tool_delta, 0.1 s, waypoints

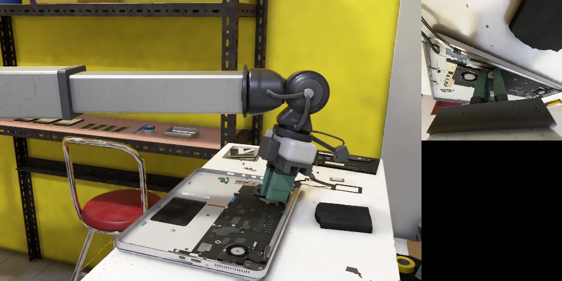R 116 297 682, -25 96 -9, 34 0 -94, 11. Camera 324, 0 28 96, 100 -1 0

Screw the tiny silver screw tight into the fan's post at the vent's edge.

R504508500476500416497
